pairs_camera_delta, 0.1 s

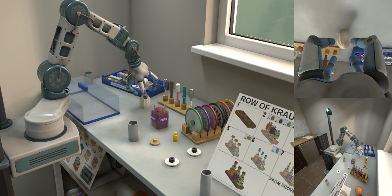R -13 -37 1652, 26 74 62, -10 -62 78, 68, tips 0 -44 157, 44 0 157, 0 43 158, -44 0 157. Base. Camera 701, -1 -92 -39

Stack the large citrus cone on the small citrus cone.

position x=+0 y=+23 z=+9 grip=+1 thumb thumb_x=+0 thumb_y=+0 thumb_z=-1 index index_x=+0 index_y=+0 index_z=+0 middle middle_x=+0 middle_y=+0 middle_z=+0 ring ring_x=+0 ring_y=+0 ring_z=+0 | base forward=+0 left=+0 turn_left=+0.0
